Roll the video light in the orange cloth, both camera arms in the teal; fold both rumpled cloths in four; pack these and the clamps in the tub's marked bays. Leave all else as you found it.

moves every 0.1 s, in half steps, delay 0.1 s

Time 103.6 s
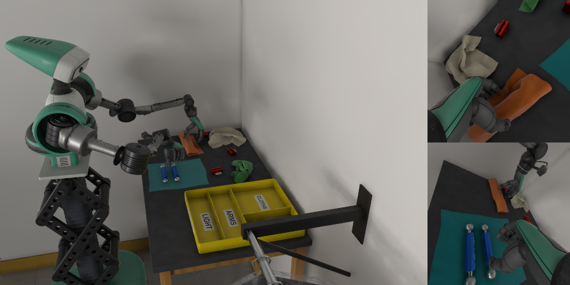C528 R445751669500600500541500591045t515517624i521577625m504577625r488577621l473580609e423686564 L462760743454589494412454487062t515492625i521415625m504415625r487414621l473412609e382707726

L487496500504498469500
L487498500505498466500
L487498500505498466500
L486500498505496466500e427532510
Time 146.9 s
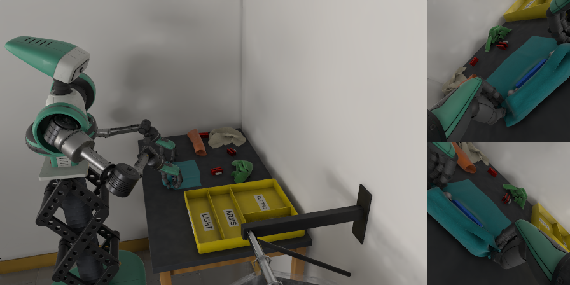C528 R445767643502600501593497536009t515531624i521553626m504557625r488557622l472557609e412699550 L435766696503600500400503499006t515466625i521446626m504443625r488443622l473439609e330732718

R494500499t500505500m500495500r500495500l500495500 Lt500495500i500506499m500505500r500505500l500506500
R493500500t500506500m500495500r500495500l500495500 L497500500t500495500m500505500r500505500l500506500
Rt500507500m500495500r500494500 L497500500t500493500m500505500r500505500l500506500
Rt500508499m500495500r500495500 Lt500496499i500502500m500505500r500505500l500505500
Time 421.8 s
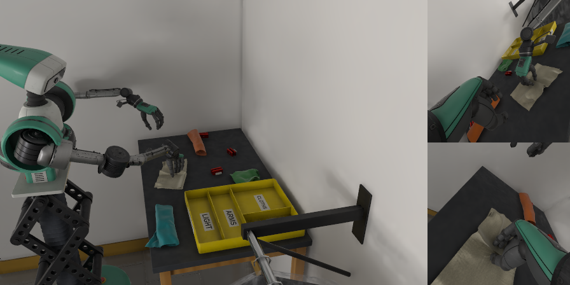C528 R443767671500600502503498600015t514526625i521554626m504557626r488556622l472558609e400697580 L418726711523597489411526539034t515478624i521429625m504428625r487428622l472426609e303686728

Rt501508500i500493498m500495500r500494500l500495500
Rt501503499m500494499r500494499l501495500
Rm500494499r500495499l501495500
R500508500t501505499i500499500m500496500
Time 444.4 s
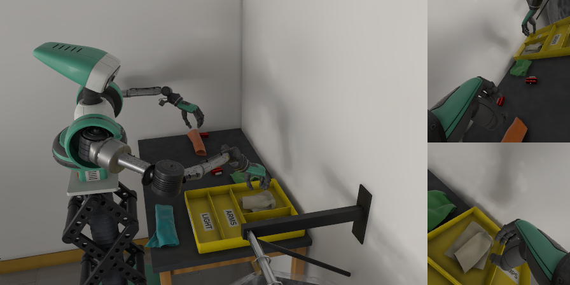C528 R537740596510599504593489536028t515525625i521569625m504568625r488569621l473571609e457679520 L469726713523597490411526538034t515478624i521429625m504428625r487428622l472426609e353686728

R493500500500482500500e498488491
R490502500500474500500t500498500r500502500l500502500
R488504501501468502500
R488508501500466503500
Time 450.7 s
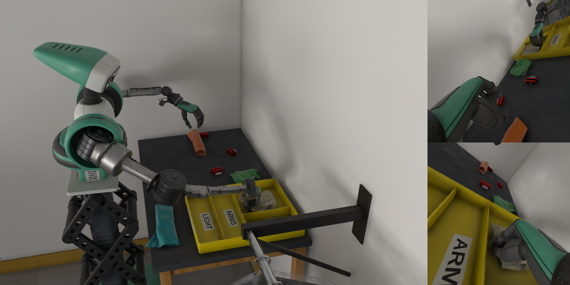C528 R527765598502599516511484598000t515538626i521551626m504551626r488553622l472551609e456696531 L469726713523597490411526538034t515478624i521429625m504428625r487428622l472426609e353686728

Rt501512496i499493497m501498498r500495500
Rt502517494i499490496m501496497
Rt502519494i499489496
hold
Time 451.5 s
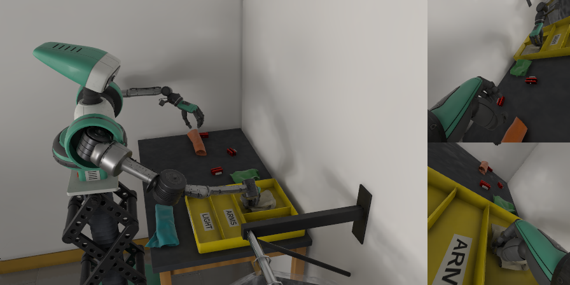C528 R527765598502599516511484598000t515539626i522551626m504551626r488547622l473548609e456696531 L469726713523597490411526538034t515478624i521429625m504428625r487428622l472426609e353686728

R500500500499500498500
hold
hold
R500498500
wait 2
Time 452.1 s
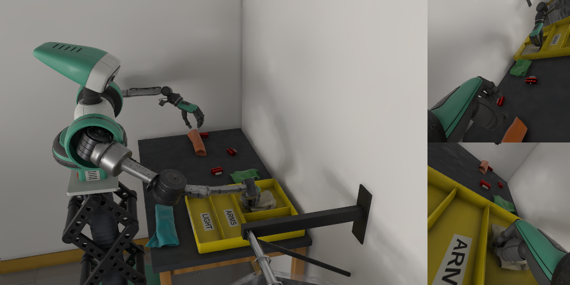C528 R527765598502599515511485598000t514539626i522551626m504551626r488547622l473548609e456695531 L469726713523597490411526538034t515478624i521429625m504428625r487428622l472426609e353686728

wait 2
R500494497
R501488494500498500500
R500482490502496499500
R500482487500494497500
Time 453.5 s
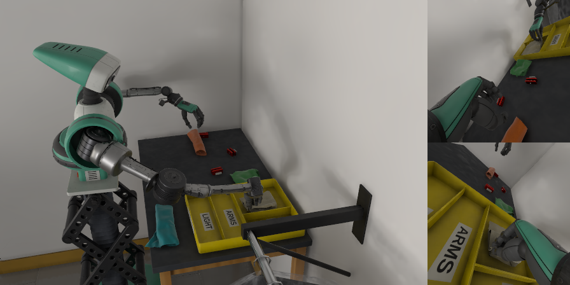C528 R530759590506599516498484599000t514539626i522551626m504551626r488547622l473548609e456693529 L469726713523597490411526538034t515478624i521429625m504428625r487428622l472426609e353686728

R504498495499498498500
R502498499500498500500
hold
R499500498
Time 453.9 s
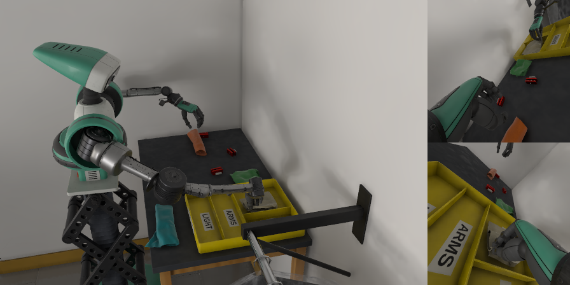C528 R530758589506598516496484599000t514539626i522551626m504551626r488547622l473548609e457693530 L469726713523597490411526538034t515478624i521429625m504428625r487428622l472426609e353686728

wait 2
R500500500
hold
R502496496
R503492490499500498500
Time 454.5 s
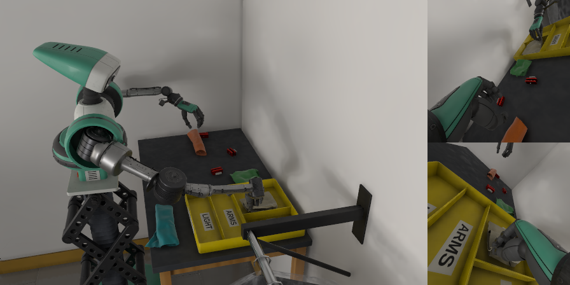C528 R530758589506599516496484599000t514539626i522551626m504551626r488547622l473548609e457693530 L469726713523597490411526538034t515478624i521429625m504428625r487428622l472426609e353686728

R503488488
R502490489
hold
R500498497
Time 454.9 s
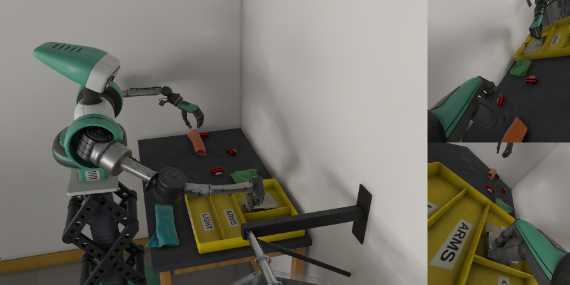C528 R531756587507599516496485599000t514539626i522551626m504551626r488547622l473548609e457692528 L469726713523597490411526538034t515478624i521429625m504428625r487428622l472426609e353686728

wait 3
R498498501t502516495i498491497m500497499r500501500l499502500
Rt501504497i499501499m500505499r499509501l498509501
R498498501t501492499i499513501m500513500r500516500l498519501
R500498503t501488499i500516501m500513500r500519501l500519500
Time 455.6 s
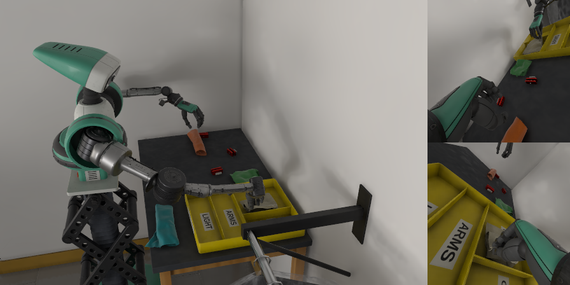C528 R531756587507599516496485599000t514538626i521551626m504552625r487550622l472551610e457692528 L469726713523597490411526538034t515478624i521429625m504428625r487428622l472426609e353686728

Rt501487499i500515499m500511500r501512500l501512499
R500498503t500493500i500508498l502505499
R497498502i500502499r500501499
hold
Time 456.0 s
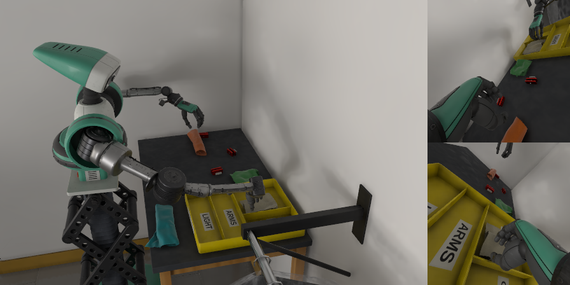C528 R531756587506599516496485599025t515527624i521567626m504567625r488567622l472570609e457692528 L469726713523597490411526538034t515478624i521429625m504428625r487428622l472426609e353686728

R498500501
hold
R500498503
hold
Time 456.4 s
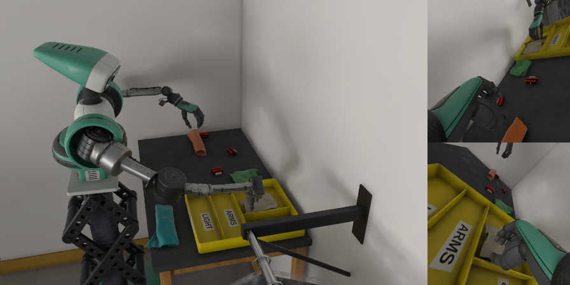C528 R531756588507599516496485599026t515526625i521567625m504567625r487568621l473570609e457692528 L469726713523597490411526538034t515478624i521429625m504428625r487428622l472426609e353686728

R500498500
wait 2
R498492501501508502500
R498482504500518503500
R498474504500526503500
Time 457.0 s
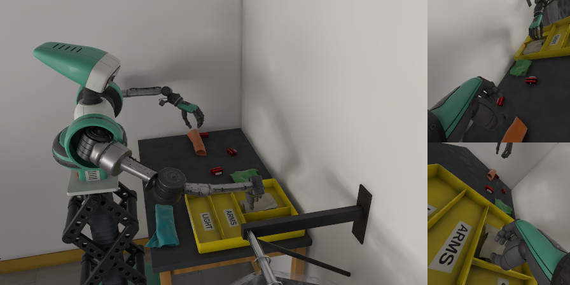C528 R531755588506599516498484599026t515526625i521567625m504567625r487568621l473570609e456692527 L469726713523597490411526538034t515478624i521429625m504428625r487428622l472426609e353686728

R498468507500530503500e490478457
R495468506500534503500
R496470508498534504500
R496474508501534504500
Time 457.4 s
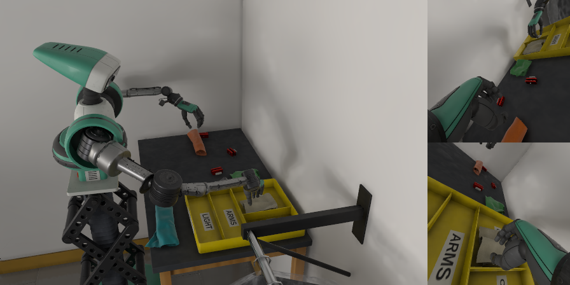C528 R530750589507599514515485598026t515526625i521567625m504567625r487568621l473570609e454688519 L469726713523597490411526538034t515478624i521429625m504428625r487428622l472426609e353687728

R496474508501534504500
R494476509500536503500
R494476509500536503500
R494478509500534503500
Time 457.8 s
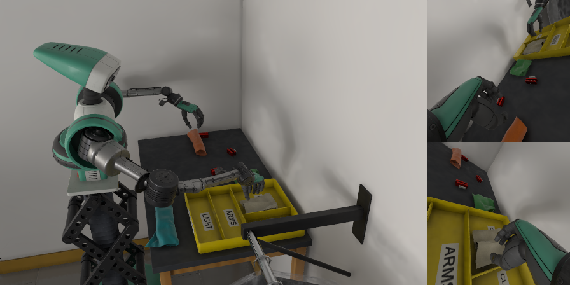C528 R530745590508599511539487591026t515526625i521567625m504567625r487568621l473570609e452683513 L469726713523597490411526538034t515478624i521429625m504428625r487428622l472426609e353687728

R494478509501534504500
R496480511500534503500e504470495
R496482511500534503500e502476496
R494484509500532503500e502484499
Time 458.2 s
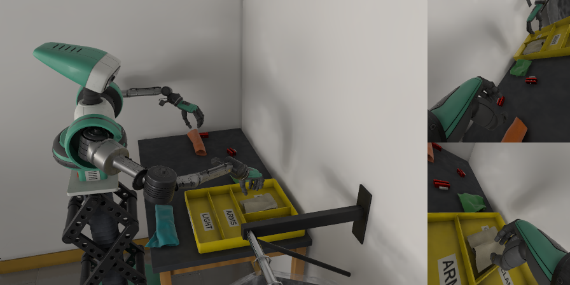C528 R529740592508599508562488577026t515526625i521567625m504567625r487568621l473570609e452678511 L469726713523597490411526538034t515478624i521429625m504428625r487428622l472426609e353687728

R494488509501530504500
R496490508501524502500
R498494507501518502500
R498496501500510500500
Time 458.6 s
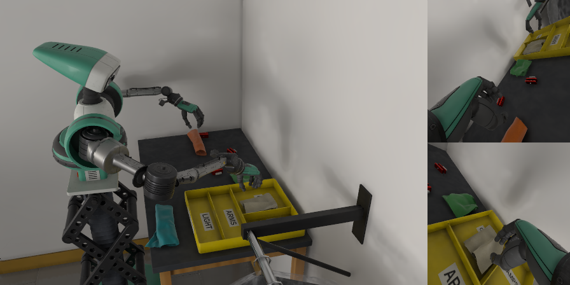C528 R528738594509599507577489563026t515526625i521567625m504567625r487568621l473570609e452676511 L469726713523597490411526538034t515478624i521429625m504428625r487428622l472426609e353686728

R498498501
hold
hold
hold
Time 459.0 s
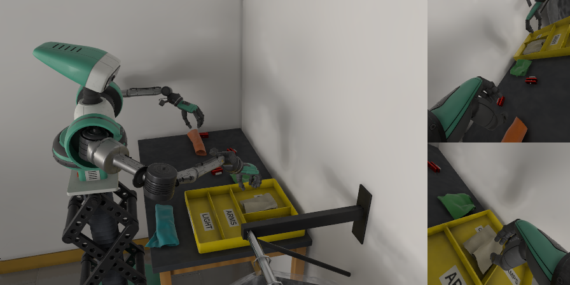C528 R528737594509599507580489559026t515526625i521567625m504567625r487568621l473570609e452676511 L469726713523597490411526538034t515478624i521429625m504428625r487428622l472426609e353686728

R490500520500504500500t500495500i500505500m500505500r500505500l500505500
R478500544498506501500t500489500i500511500m500511500r500511500l500510500
R466500568498508501500t500485500i500515500m500515500r500513500l500513500
R460502580500510500500t500483500i500517500m500517500r500515500l500516499e523508540
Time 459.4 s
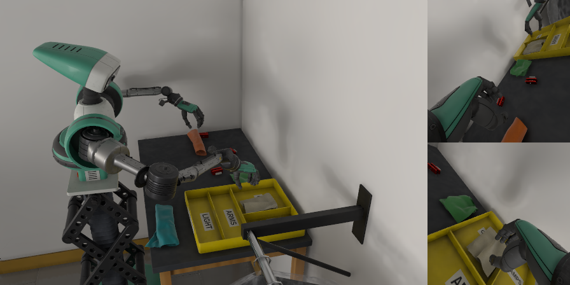C528 R525737600509599506582490557041t515519625i521575626m504575625r487575622l473578609e453677512 L469726713523597490411526538034t515478624i521429625m504428625r487428622l472426609e353686728

R458504587500510500500t500484500i500516500m500516500r500516500l500514498
R458506587500510500500m500510500l500509498
R460504587500512500500
R458506587500512500500
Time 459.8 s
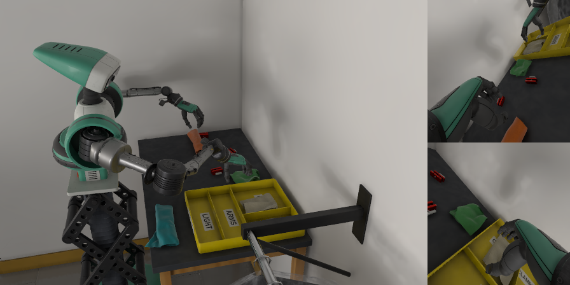C528 R517738617509599505586489551076t515501625i521593626m504593625r487593622l472594607e458680522 L469726713523597490411526538034t515478624i521429625m504428625r487428622l472426609e353686728

R460508587498510501500e520514573
R460510587498510501500e516512578
R460512587500510500500e513514580
R460514587500508500500e507518582
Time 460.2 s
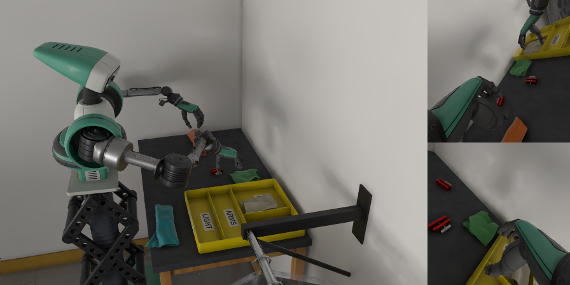C528 R509740635509600504589490544078t515500625i521593626m504593625r487593622l472594607e462683537 L469726713523597490411525538034t515478624i521429625m504428625r487428622l472426609e353686728

R460518587500508500500e502520586
R462520589500506500500e494518589
R463526588502506499500e489518588
R466528585502508499500
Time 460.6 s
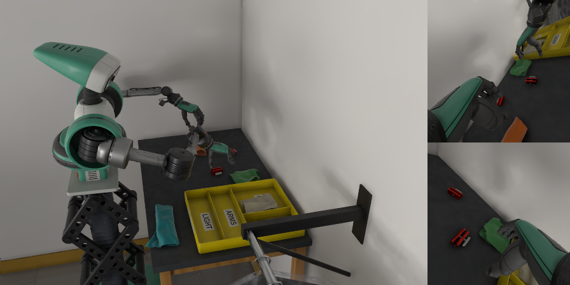C528 R501744653509600504592491539078t515500625i521593626m504593625r487593622l472594607e463687554 L469726713523597490411525538034t515478624i521429625m504428625r487428622l472426609e353686728

R471532574500508500500
R476530565500506500500
R484530549500504500500
R489528536500504503500
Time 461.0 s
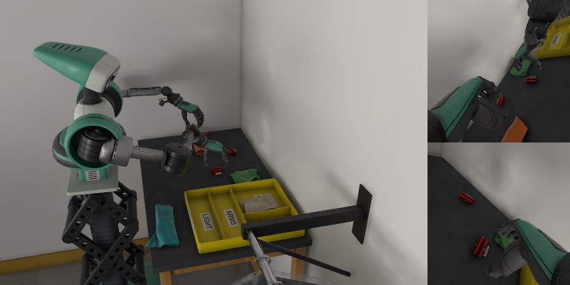C528 R496751668509600503593491534078t515500625i521593626m504593625r487593622l472594607e459691571 L469726713523597490411526538034t515478624i521429625m504428625r487428622l472426609e353686728

R496516518
hold
hold
hold
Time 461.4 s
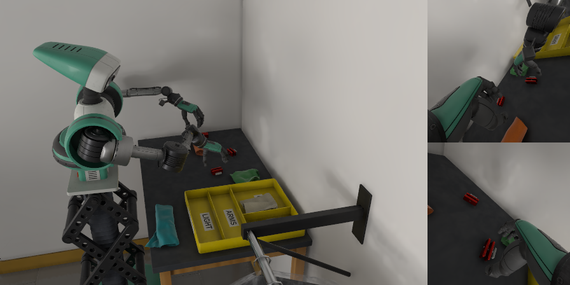C528 R495754671507600503594492533078t515500625i521593626m504593625r487593622l472594607e456692577 L469726713523597490411526538034t515478624i521429625m504428625r487428622l472426609e353686728

hold
R504508502498498501500t500501500i500499500m500499500r500499500
R506518505498498504500t500503500
R508530507499498506500t500501500
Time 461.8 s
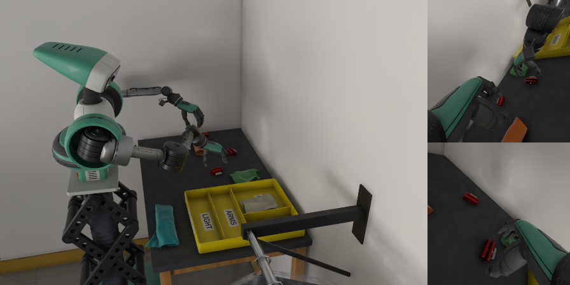C528 R495755671507600502594493534077t515501625i521593626m504593625r487593621l472594607e456693578 L469726713523597490411526538034t515478624i521429625m504428625r487428622l472426609e353686728

R506534505499496506500t500503500i500498500m500499500
R505538504t500499500i500499500m500500501
R501536502m500501500
R501530502i500501500m500501500
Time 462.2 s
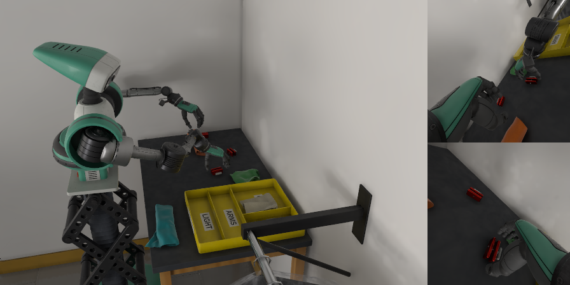C528 R496762672503600502593496536075t515502625i521591626m504592626r487593622l472594607e453695580 L469726713523597490411526538034t515478624i521429625m504428625r487428622l472426609e353686728

R500520500e489518506
R500510500
Rm500499500
hold
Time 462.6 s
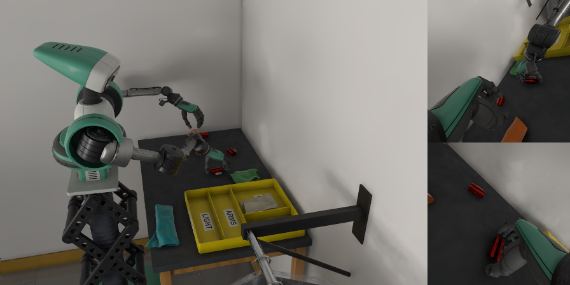C528 R496766672504600502593496536076t515501625i521592626m504593625r487593622l472594607e451698582 L469726713523597490411526538034t515478624i521429625m504428625r487428622l472426609e353686728

hold
Rt500504500i500495500m500495500r500494500l500495502
Rt500510500i500490500m500489500r500489500l500490502
R502498499498502501500t500510500i500489500m500488500r500488500l500489501
Rt500510500i500489500m500488500r500488500l500488500
Rt500509500i500495500m500495500r500495500l500496500
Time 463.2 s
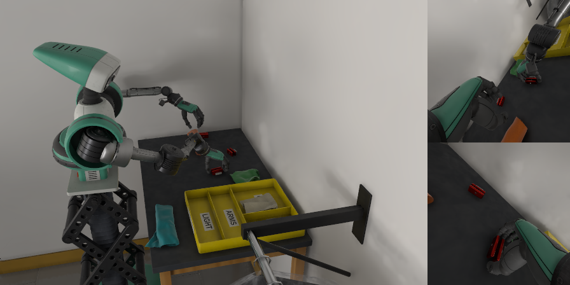C528 R496766672503600501594496535059t515509625i521583626m504583625r487582622l473584609e451698582 L469726713523597490411526538034t515478624i521429625m504428625r487428622l472426609e353686728

Rt500498500i500500499m500499500r500495500l500495500
Rt500504499i500498499m500499499
Rt501510499i500495500m500497499
Rt501515498i500493500m500496499
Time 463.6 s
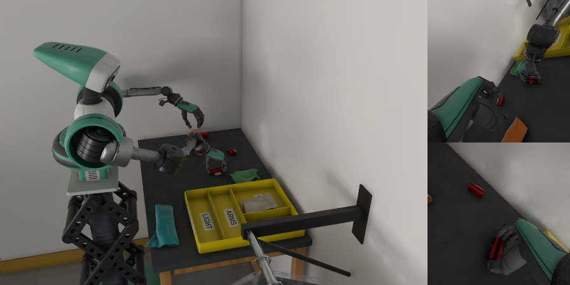C528 R497765672503600501594497535054t515510625i521580625m504579625r487575622l473577609e451698582 L469726713523597490411526538034t515478624i521429625m504428625r487428622l472426609e353686728

hold
Rt500515498i500490499m500493499r500497500l500498500
R499486498
R499462496l500498500
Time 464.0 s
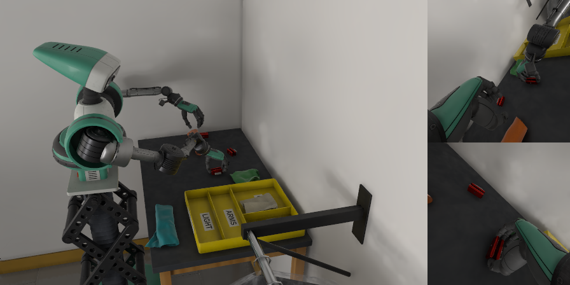C528 R497765672503600501594497535051t515513624i521579625m504579625r487574622l473576609e451698582 L469726713523597490411526538034t515478624i521429625m504428625r487428622l472426609e353686728

R503442488
R511436474
R521440454502502499500
R534446432502504499500
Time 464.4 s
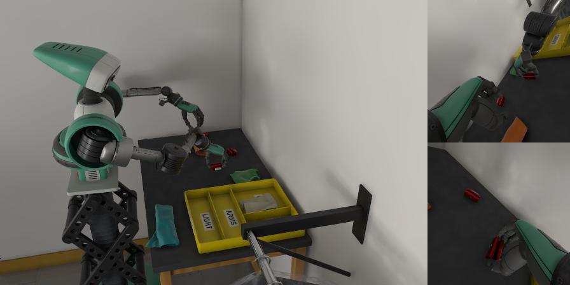C528 R497756670503600501594496535051t515513624i521579625m504579625r487571622l472574609e455695577 L469726713523597490411526538034t515478624i521429625m504428625r487428622l472426609e353686728

R544456412499506498500e532480419
R550464403499506498500e527478412
R550476403500506500500e518484414
R548484407e510490420
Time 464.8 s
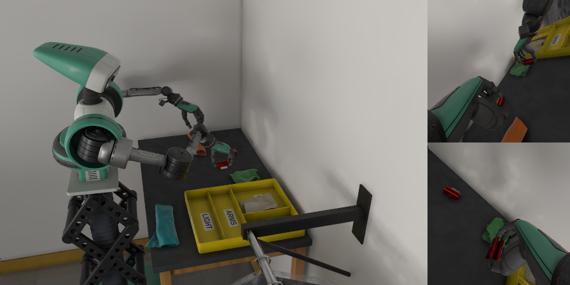C528 R505746654505600501595495531051t515513624i521579625m504579625r487571622l472574609e461691561 L469726713523597490411526538034t515478624i521429625m504428625r487428622l472426609e353687728

R546492411500504500500e503492428
R545496414e500492433
R545496414500504500500e496490435
R545498414498504501500e496490438
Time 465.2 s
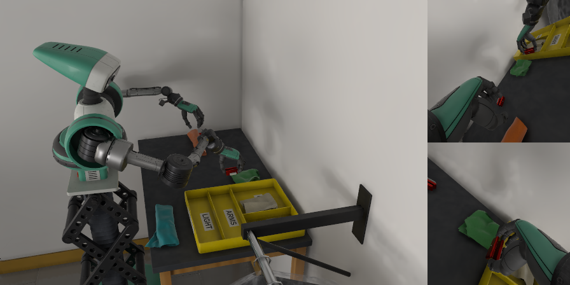C528 R515744635505600502596494529051t515513624i521579625m504579625r487571622l472574609e462689546 L469726713523597490411526538034t515478624i521429625m504428625r487428622l472426609e353686728

R547496412e493490440
R548498411500504500500e490490443
R548496411500504500500
R547498412500504500500
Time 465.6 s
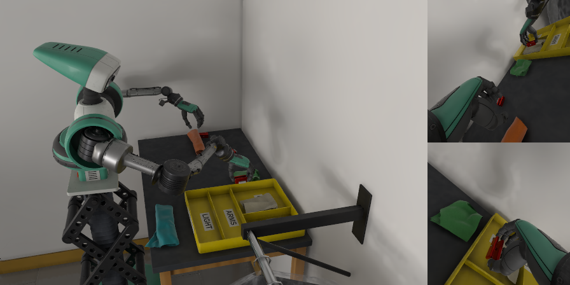C528 R524744618505600501596495526051t515513624i521579625m504579625r487571622l472574609e460687533 L469726713523597490411526538034t515478624i521429625m504428625r487428622l472426609e353686728

R550498413
R550500413500504500500
R552500413
R552502413500504500500e493484470
